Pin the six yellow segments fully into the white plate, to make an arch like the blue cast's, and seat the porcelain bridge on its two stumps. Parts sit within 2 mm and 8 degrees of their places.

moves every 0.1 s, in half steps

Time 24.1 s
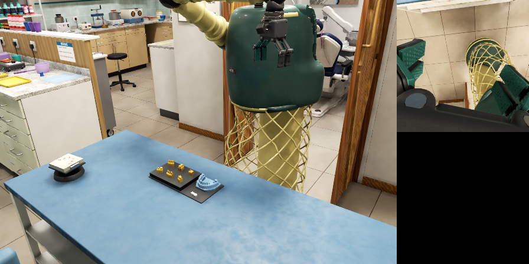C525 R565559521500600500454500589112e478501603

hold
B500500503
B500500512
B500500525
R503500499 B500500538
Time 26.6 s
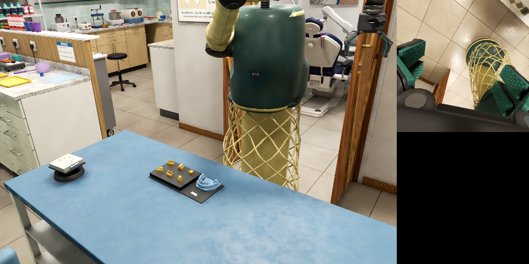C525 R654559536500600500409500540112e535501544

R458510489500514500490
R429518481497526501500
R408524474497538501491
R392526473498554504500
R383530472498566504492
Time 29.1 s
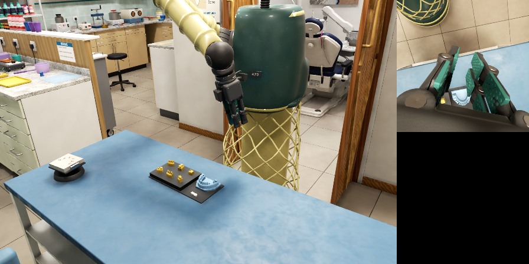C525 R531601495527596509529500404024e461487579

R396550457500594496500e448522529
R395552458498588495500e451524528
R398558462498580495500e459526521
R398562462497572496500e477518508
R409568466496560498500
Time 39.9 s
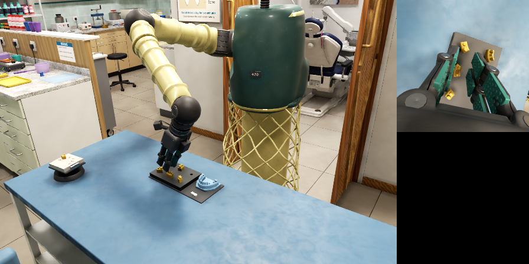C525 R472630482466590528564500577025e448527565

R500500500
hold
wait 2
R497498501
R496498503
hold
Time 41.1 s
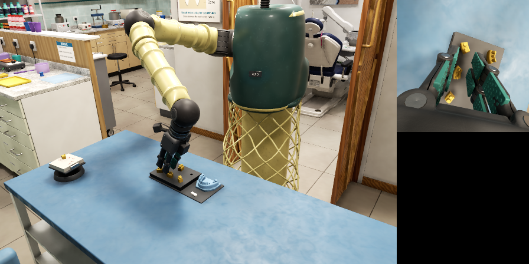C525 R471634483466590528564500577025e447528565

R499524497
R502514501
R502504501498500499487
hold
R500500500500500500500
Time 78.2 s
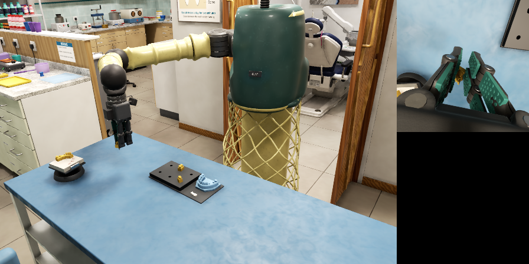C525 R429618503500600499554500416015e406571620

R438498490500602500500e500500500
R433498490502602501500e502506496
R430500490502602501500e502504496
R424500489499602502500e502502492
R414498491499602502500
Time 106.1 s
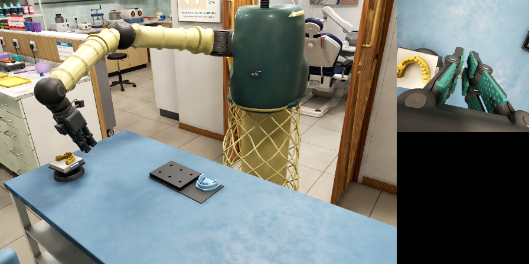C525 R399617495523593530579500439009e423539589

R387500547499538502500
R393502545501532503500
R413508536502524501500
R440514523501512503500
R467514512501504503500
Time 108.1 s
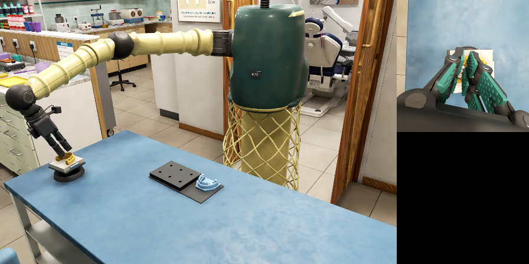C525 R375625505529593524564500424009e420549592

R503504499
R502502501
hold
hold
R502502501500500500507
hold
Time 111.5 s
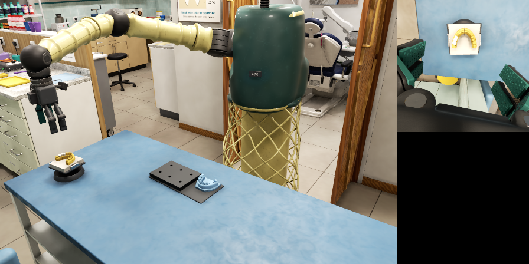C525 R375599497500600500564500423112e415527610

done
